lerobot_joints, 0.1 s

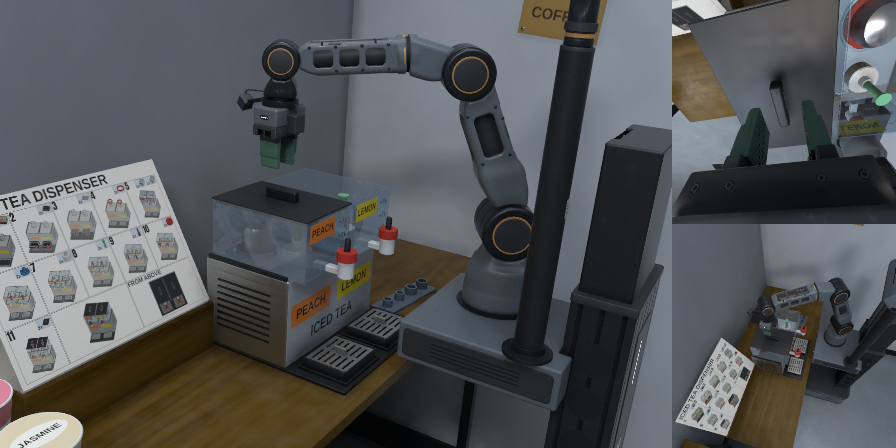R joints -31 15 81 0 84 31, 449 234 390, 1 0 -100, 0 -100 0, 38. Torso joints 468. Base. Camera -343 1323 733, 49 -81 -33, -85 -53 6
{"j1.pos": -31.0, "j2.pos": 14.6, "j3.pos": 81.2, "j4.pos": -0.1, "j5.pos": 83.6, "j6.pos": 30.8, "grip.pos": 40, "t1.pos": 468.1, "forward.pos": 0.0, "left.pos": 0.0, "turn_left.pos": 0.0}

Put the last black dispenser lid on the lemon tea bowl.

{"j1.pos": -26.4, "j2.pos": 21.6, "j3.pos": 72.2, "j4.pos": -0.2, "j5.pos": 86.2, "j6.pos": 26.2, "grip.pos": 40, "t1.pos": 468.0, "forward.pos": 0.2, "left.pos": 0.0, "turn_left.pos": 0.0}
